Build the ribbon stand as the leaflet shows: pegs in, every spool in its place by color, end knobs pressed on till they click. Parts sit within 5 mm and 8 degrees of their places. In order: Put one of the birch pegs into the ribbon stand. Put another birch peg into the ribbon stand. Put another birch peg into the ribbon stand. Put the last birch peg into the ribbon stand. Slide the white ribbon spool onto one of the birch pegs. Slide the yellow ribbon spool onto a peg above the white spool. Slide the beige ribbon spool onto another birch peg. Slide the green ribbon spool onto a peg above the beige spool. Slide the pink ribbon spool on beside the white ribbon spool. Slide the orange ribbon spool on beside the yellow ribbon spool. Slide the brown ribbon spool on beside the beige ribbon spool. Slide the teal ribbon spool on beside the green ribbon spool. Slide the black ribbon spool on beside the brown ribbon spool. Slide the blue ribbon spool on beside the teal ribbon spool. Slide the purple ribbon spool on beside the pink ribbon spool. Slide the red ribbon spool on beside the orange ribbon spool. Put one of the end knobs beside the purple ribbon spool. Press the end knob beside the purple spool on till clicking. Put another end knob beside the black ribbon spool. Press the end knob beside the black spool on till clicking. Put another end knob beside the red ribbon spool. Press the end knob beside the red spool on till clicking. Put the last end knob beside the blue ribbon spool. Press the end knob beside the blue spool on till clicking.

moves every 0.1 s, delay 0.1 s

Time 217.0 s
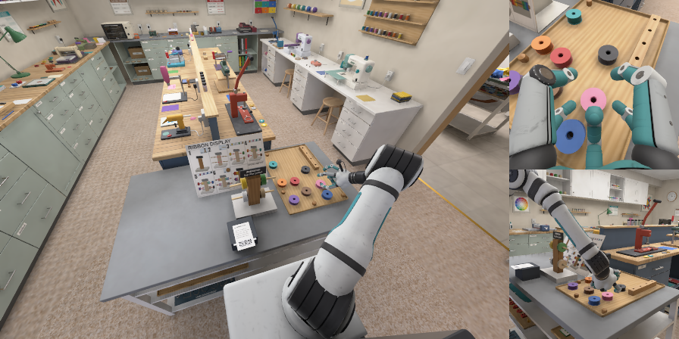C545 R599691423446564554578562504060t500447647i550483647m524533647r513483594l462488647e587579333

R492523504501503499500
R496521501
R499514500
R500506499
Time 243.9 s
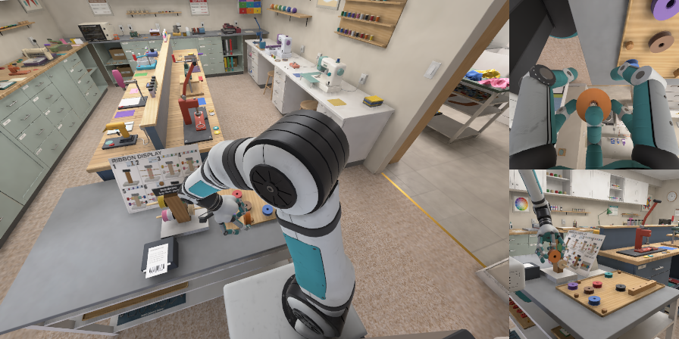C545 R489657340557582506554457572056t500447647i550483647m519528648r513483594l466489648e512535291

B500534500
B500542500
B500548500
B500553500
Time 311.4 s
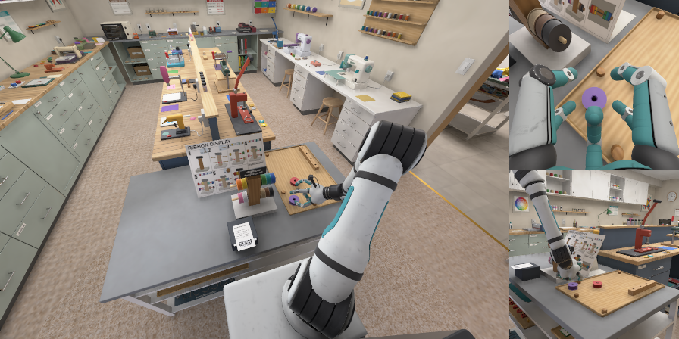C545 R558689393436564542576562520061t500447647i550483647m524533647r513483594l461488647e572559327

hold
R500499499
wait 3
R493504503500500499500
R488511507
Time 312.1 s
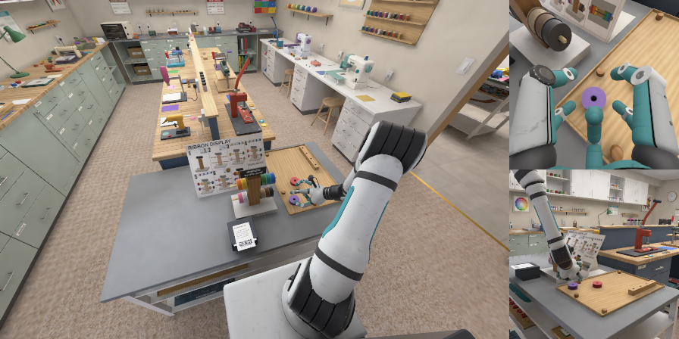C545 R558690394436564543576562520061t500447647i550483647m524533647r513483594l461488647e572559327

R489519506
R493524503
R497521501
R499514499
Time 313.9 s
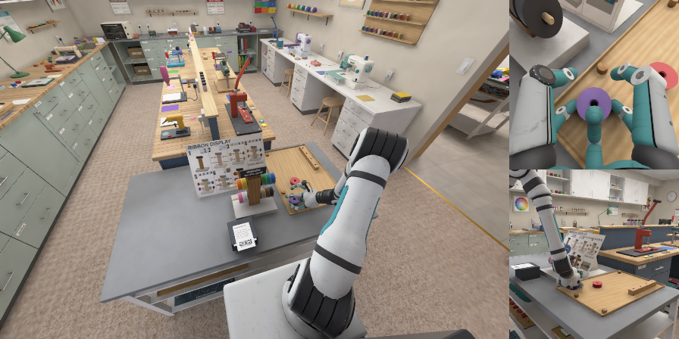C545 R554702396436564543576562520057t500447647i550483647m521528648r513483594l466489648e573568335

Rm494496498l506504498
Rm494496498l505505498
Rm493497498l505506498
R500498499
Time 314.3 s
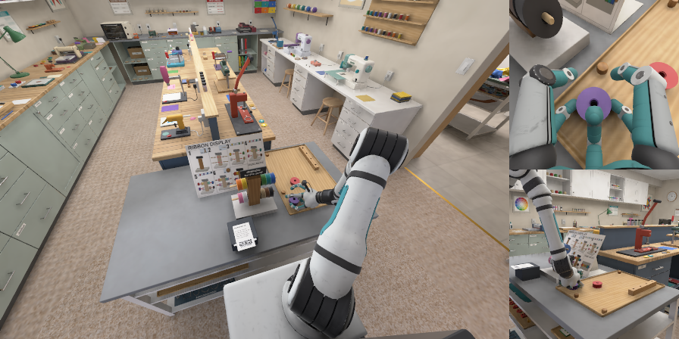C545 R554702396436564543576562520056t500447647i550483647m520527648r513483594l467489648e573568335

R499491499
R499484499
R500481498
R500482499
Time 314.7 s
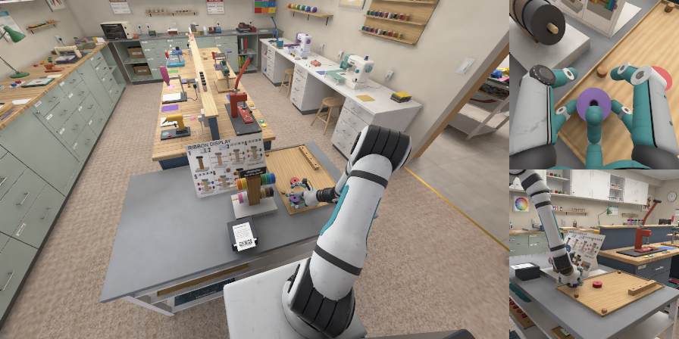C545 R553697396437564543576562520056t500447647i550483647m519529648r513483594l466490648e572565333

R500489499
R499496499
hold
hold
R498491496499498499500
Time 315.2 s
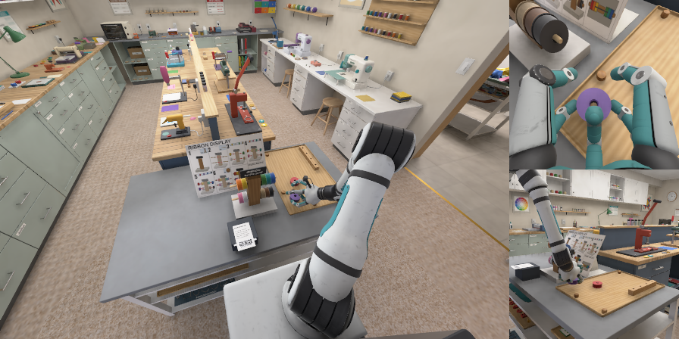C545 R553694396437564543576562520056t500447647i550483647m519529648r513483594l466490648e570562331

R495484491497497496500
R491483483495495493500
R486486476492493490500
R482488471491492488500
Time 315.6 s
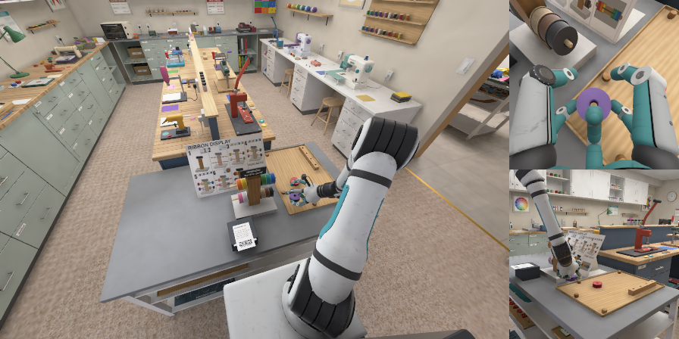C545 R551689392438570537579558521056t500447647i550483647m519529648r513483594l466490648e566556327

R480490469490491487500
R479492469490491487500
R477493469490491487500
R473493471491490487500
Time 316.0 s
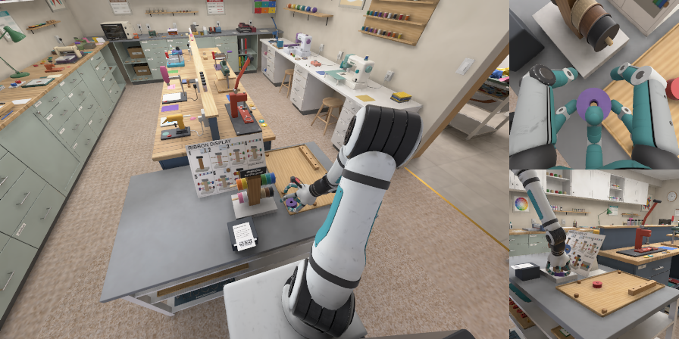C545 R543685379450584519586546524056t500447647i550483647m519529648r513483594l466490648e555545319

R469493473492490486500
R465491476493490485500
R461489480494490485500
R457487483495491485500
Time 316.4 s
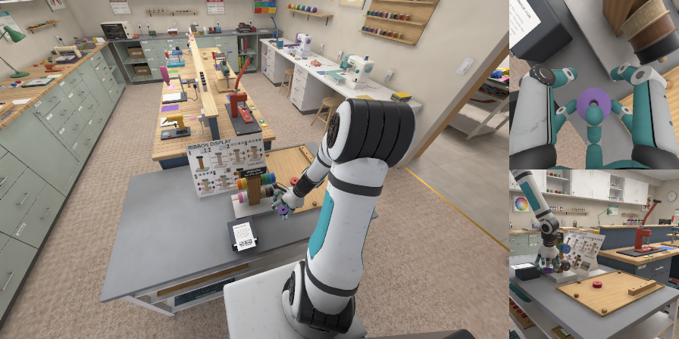C545 R530683367468595502590530532056t500447647i550483647m519529648r513483594l466490648e542538310

R455486484495491485500
R454485484497491485500
R454486485499491485500
R453489486500492485500
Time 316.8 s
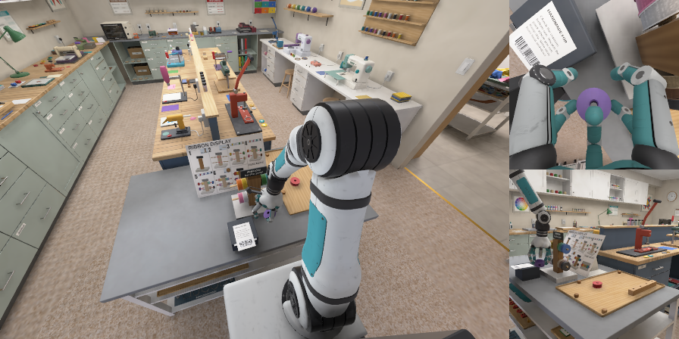C545 R511677360491599493589511544056t500447647i550483647m519529648r513483594l466490648e530535302

R453492487501492484500
R454496489503493484500
R455499491505493485500
R457500496507493486500
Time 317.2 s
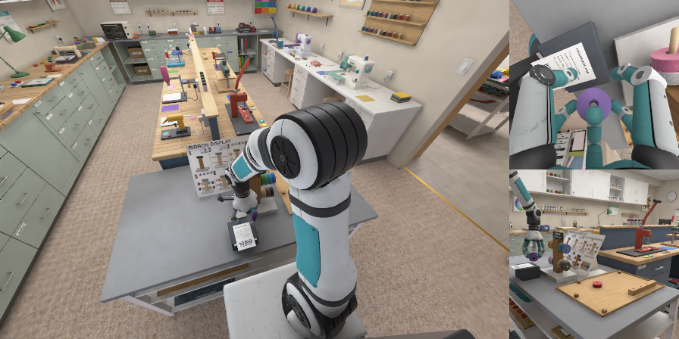C545 R491674354517598496583488555056t500447647i550483647m519529648r513483594l466490648e518536300

R460501502508492486500
R464501509508493486500
R466501515509493487500
R470501522510493487500
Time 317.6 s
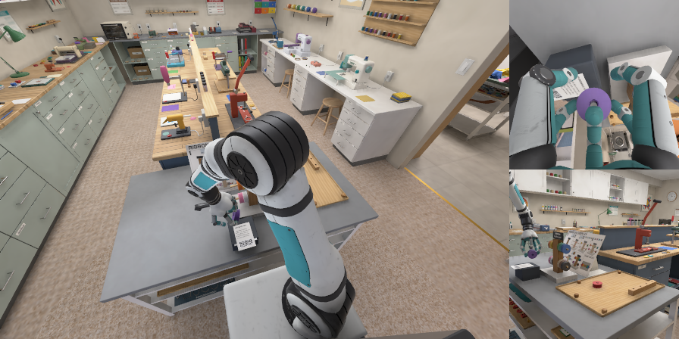C545 R474674356539592510571464561056t500447647i550483647m519529648r513483594l466490648e502542303

R474500527510493487500
R478500529510493488500
R481500529510494489500
R487499522508496492500
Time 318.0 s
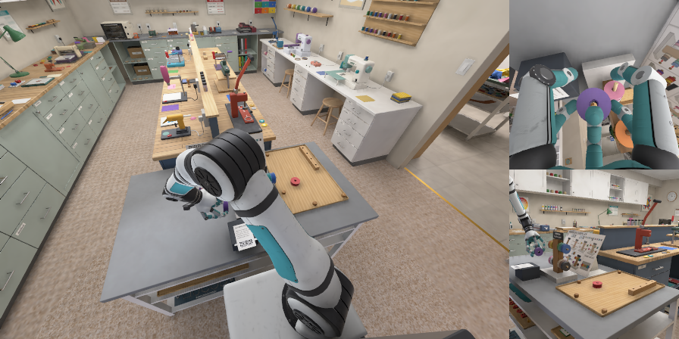C545 R463674366552581525557445561056t500447647i550483647m519529648r513483594l466490648e488553308

R493499514505497495500
R497498507503498497500
R499499503
R500499501501499499500
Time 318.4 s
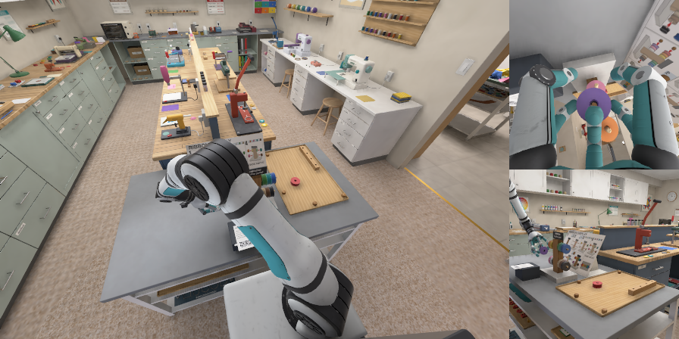C545 R458674375560572536547433557056t500447647i550483647m519529648r513483594l466490648e482559310

hold
hold
hold
hold
hold
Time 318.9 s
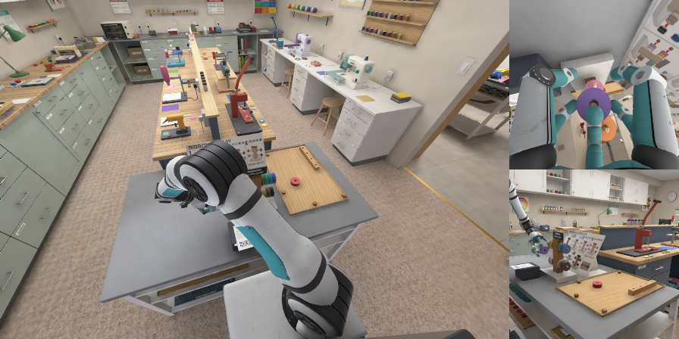C545 R458674376560571537545432557056t500447647i550483647m519529648r513483594l466490648e482560310

hold
R502499499
hold
R502499500
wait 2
R502507502
R503516505
R505525509501500499500
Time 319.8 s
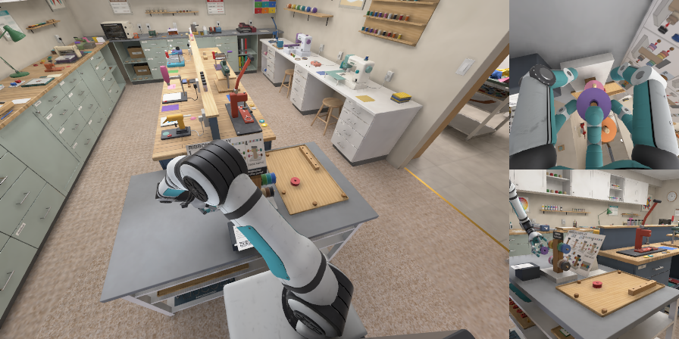C545 R458675376560571537545432557056t500447647i550483647m519529648r513483594l466490648e481560311

R507528511
R511522510
R514511507500499500500
R514503504
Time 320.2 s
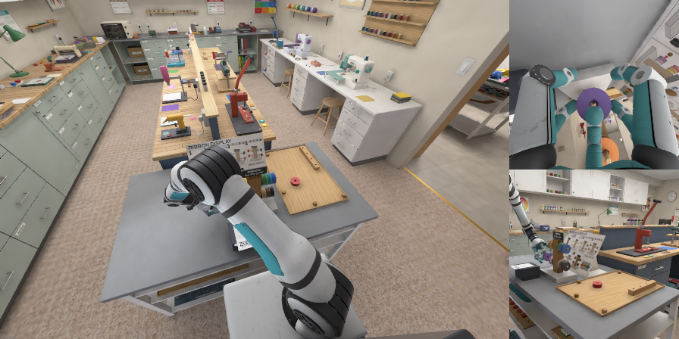C545 R461686381561570537545431557056t500447647i550483647m519529648r513483594l466490648e479567316

R512499502
R511499502
R512499502
R516499503
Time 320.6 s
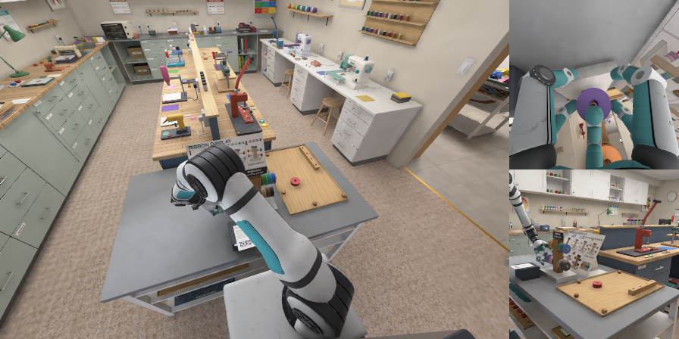C545 R466687382561570538544431557056t500447647i550483647m519529648r513483594l466490648e480566317

R519498504
R517498504
R512498502
R507499500
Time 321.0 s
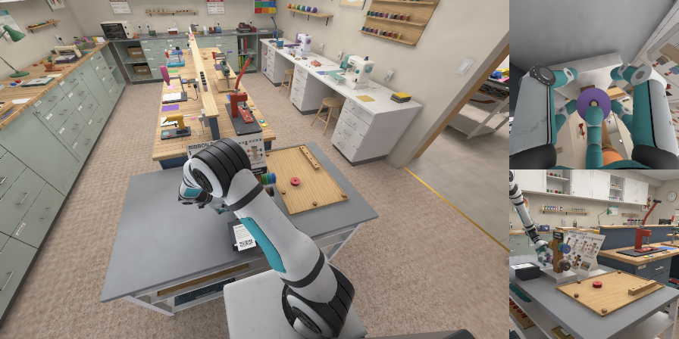C545 R473687384561570538544431557056t500447647i550483647m519529648r513483594l466490648e483564318

R504499500
hold
hold
hold
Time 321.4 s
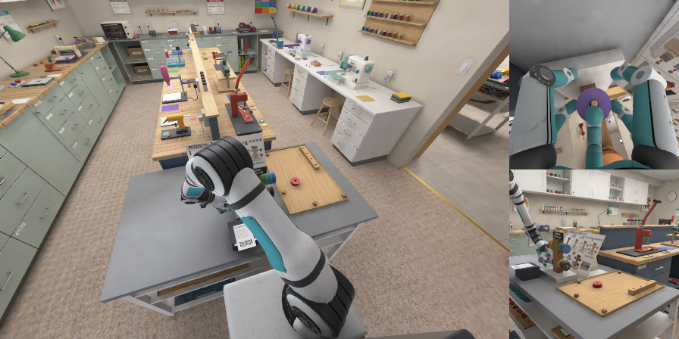C545 R474687384561570537544431557056t500447647i550483647m519529648r513483594l466490648e484563319

Rm502503500l496499500
Rl497499500
Rm502502499l497499499
Rm502503500l497499500
Rm502502500l498499500
hold
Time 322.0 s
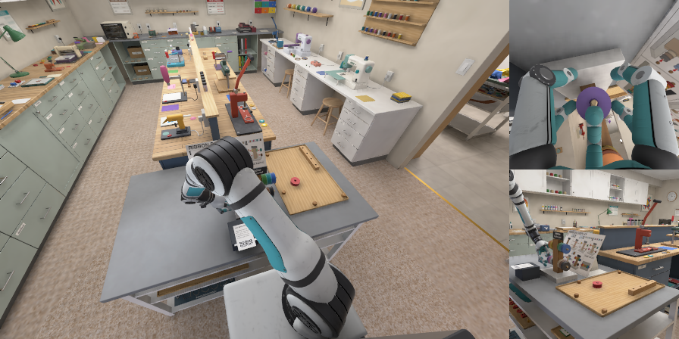C545 R474687384561570537544431557059t500447647i550483647m522532647r513483594l462488647e484563319

Rm502501500
R501499499m501500499l499500499
Rm501500499
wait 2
R493497496
R484494494
R480491497499501502500
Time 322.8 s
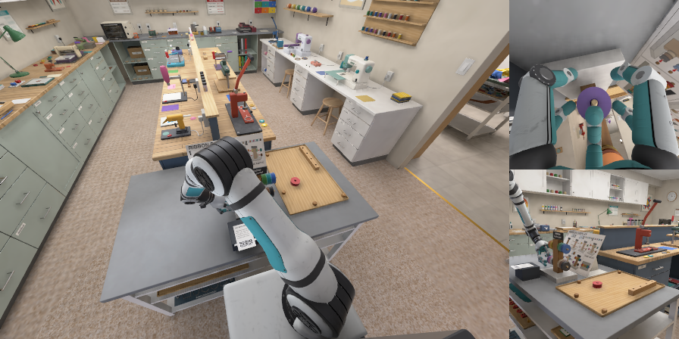C545 R473687384561570538544431557060t500447647i550483647m524533647r513483594l461488646e484564318

R479488503498502504500
R479482514496504509500
R481475525494505513500
R486472533493505515500
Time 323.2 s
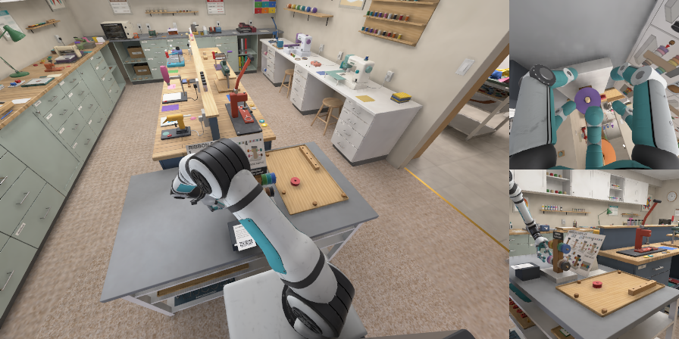C545 R463682386557575533551436558060t500447647i550483647m524533647r513483594l461488646e484563318

R492472536492505516500
R499473537492505517500
R507474536493505517500
R518476535493505517500
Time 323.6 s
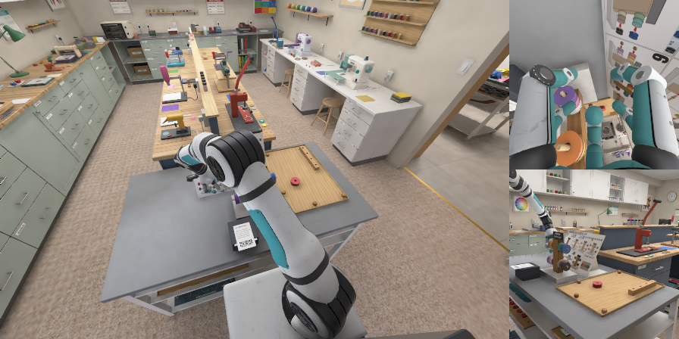C545 R458671401540590520568457560060t500447647i550483647m524533647r513483594l461488646e492561323

R529478534493505518500
R539482531493504518500
R546486527493503517500
R550490524494503517500
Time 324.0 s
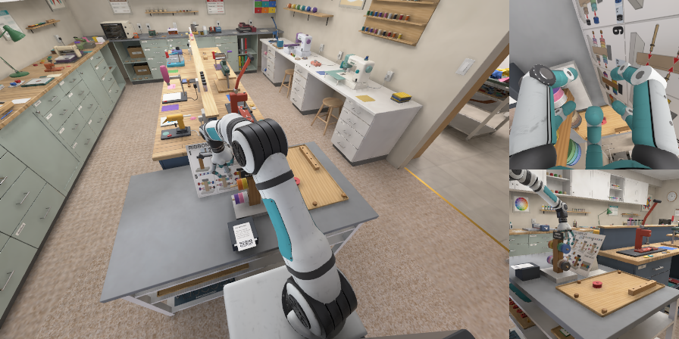C545 R469662415515599507580483557060t500447647i550483647m524533647r513483594l461488646e505558329

R553494520495504517500
R555498517496504517500
R555502516498504516500
R555506514499504516500
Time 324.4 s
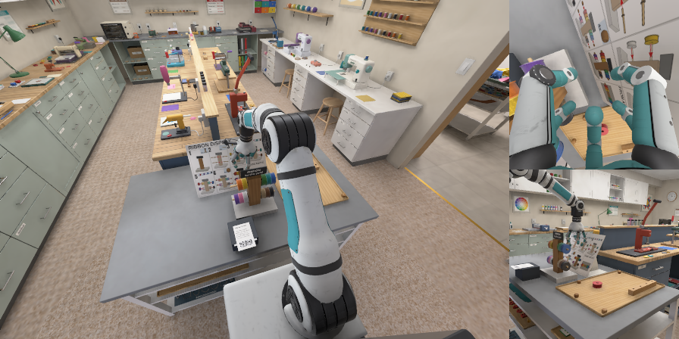C545 R490659424490599499584509553060t500447647i550483647m524533647r513483594l461488646e520557334

R555509512500505517500
R555513509501505517500
R554517507501505516500
R552520505502506516500
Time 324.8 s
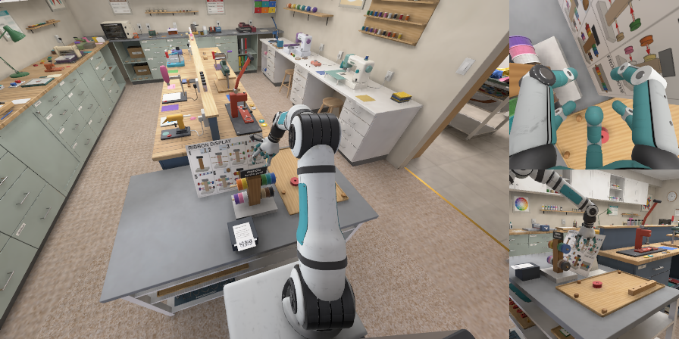C545 R513663430465594500583531548060t500447647i550483647m524533647r513483594l461488646e536559338

R551523502504507516500
R551525499505507516500
R551526497505508516500
R549526495505508516500
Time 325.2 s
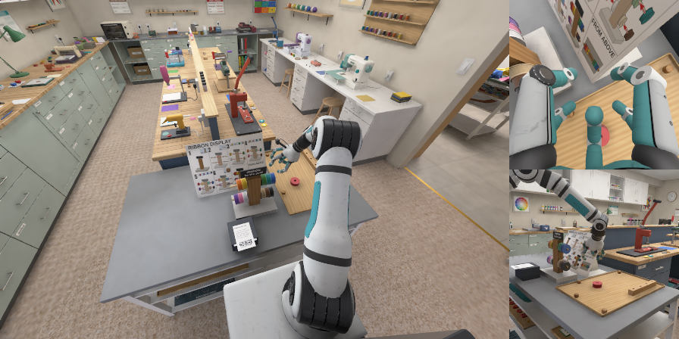C545 R535673432444582509577548542060t500447647i550483647m524533647r513483594l461488646e552566342

R547526492506509515500
R544525490507509514500
R539522490507508513500
R528516492505506510500
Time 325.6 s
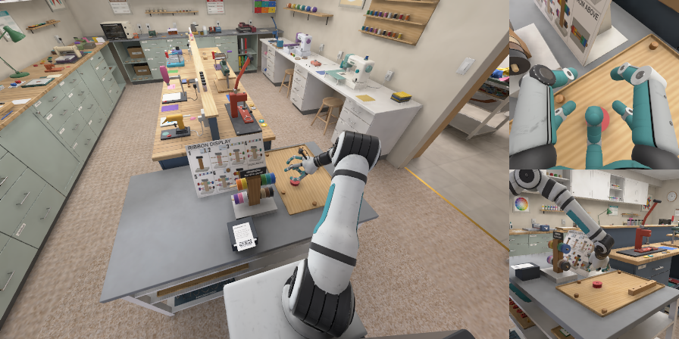C545 R555684429428566524569562537060t500447647i550483647m524533647r513483594l461488646e568577343

R517510494503504506500
R508505496502503503500
R503502497
R501500498
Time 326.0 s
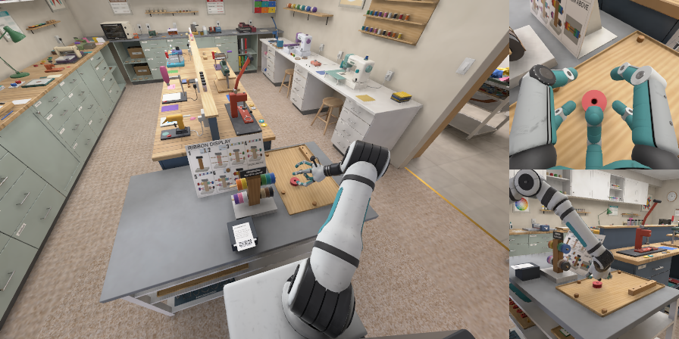C545 R564689427424556533565567536060t500447647i550483647m524533647r513483594l461488646e576584343

R501499499
hold
hold
hold
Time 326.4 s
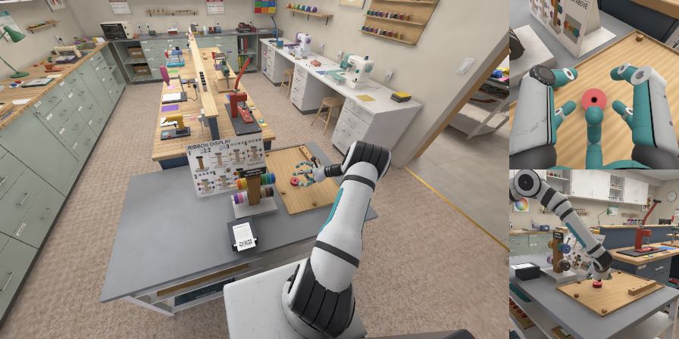C545 R565690427424556533565567536060t500447647i550483647m524533647r513483594l461488646e576584343

hold
R499499499
R498499499
hold
R498498498
hold
R499499499
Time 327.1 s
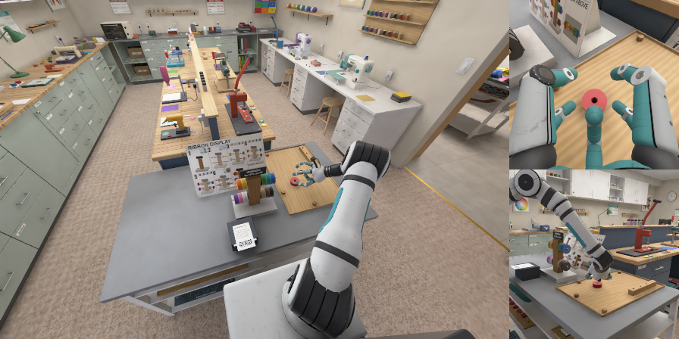C545 R564690427424556533565567536060t500447647i550483647m524533647r513483594l461488646e576584343

R499500500
R493504502
R487509505
R487517505
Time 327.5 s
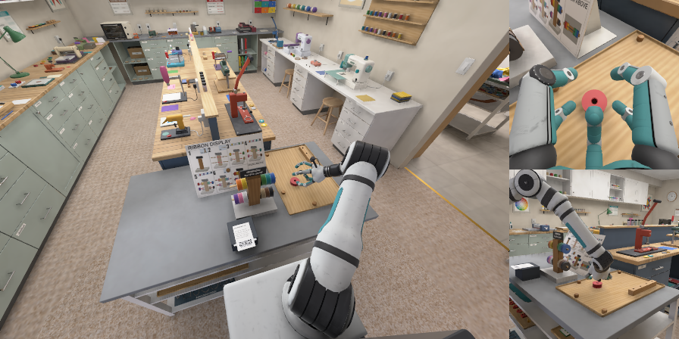C545 R563691428424556533565567536060t500447647i550483647m524533647r513483594l461488646e575584343

R492522502
R497520500
R499514499
R500507499
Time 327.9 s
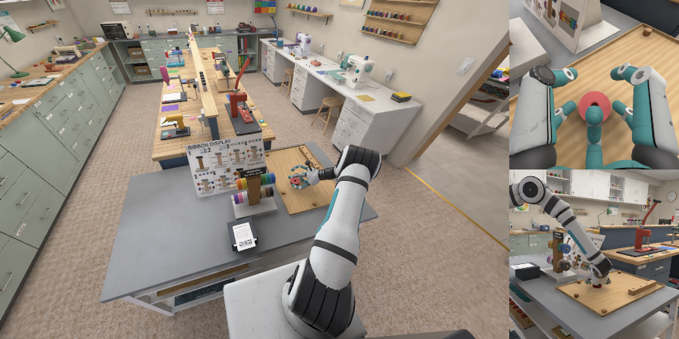C545 R560698429424556533565567536060t500447647i550483647m524533647r513483594l461488646e575590346

hold
hold
hold
Rm498498501l503500501
R499499499
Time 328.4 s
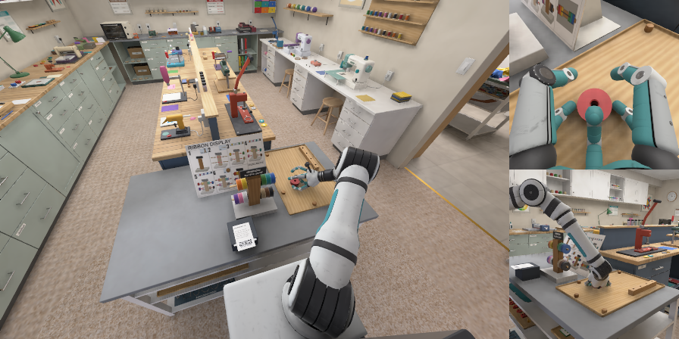C545 R560701429424556533565567536060t500447647i550483647m524533647r513483594l461488646e575592347

Rm498498501
Rm498497500l504501500
Rm497496500l504502500
Rm497496500l504502500
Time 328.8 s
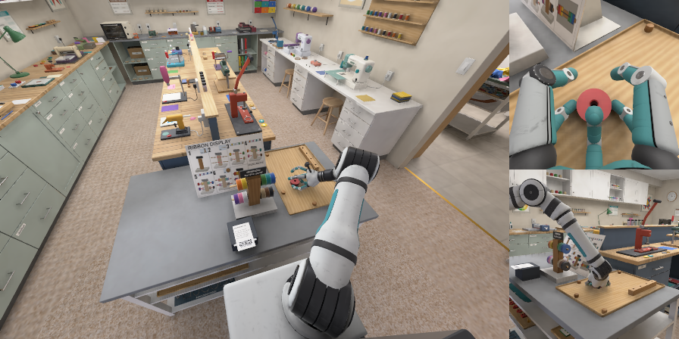C545 R560702429424556533565567536058t500447647i550483647m521530648r513483594l465488647e575592347

Rm497496499l505502500
Rm496494498l505502499
Rl506503498
Rl506503498
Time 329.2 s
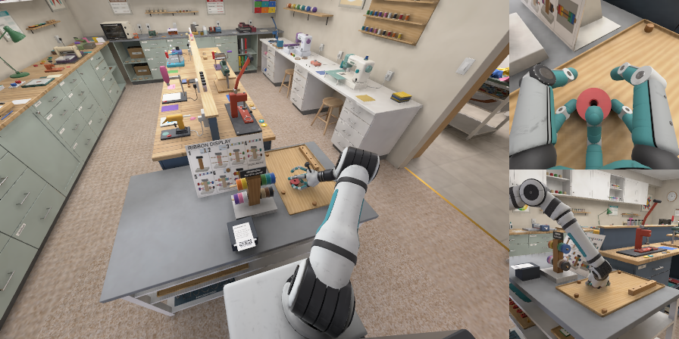C545 R560702429424556533565567536057t500447647i550483647m521528648r513483594l466489648e575592347

Rm495495498
Rm494496498l506504498
R500497499
R500490499
R499483499
